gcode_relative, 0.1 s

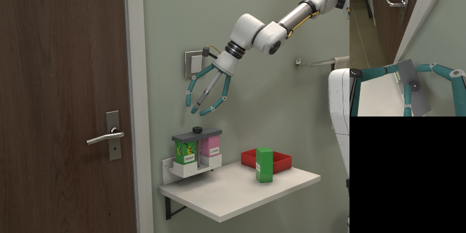R 522 177 1066, 38 43 -82, 72 -69 -3, 44, tips 0 -28 200, 24 14 200, -24 14 200. Camera -567 992 1351, 81 -55 -22, -57 -82 -3

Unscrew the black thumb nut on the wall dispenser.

G91 G1 X3.9 Y-6.6 Z-7.7 A-1.9 B3.7 C-8.2 S43.8
